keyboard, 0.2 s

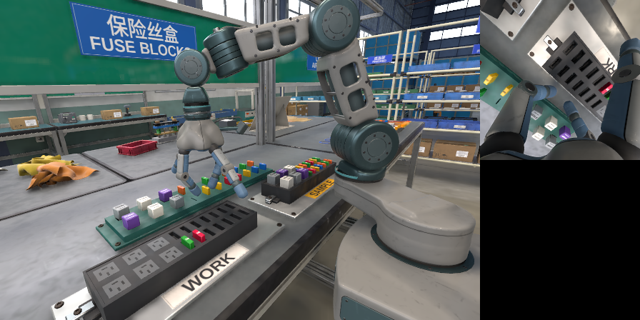R -94 214 513, 0 100 0, -68 0 -73, 25, tips 0 -22 157, 124 0 138, 0 23 158, -124 0 138. Base. Camera 326, -1 29 96, 100 4 0

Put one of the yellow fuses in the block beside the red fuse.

> a8 r1 w48 x1
